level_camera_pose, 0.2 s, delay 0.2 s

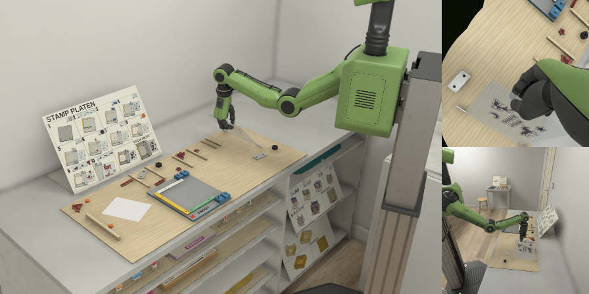R 64 930 1871, 43 77 47, -52 64 -57, 0, tips 16 52 120, 22 66 124, 6 66 124, -10 42 56. Base. Camera 1067, 1 49 87, 100 -2 0
R516732718543577547448564443000t500500500i500500500m500500500r500500500 B500500500

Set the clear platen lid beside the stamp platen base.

R516721718543577547448564443000t506531478i498480492m500481491
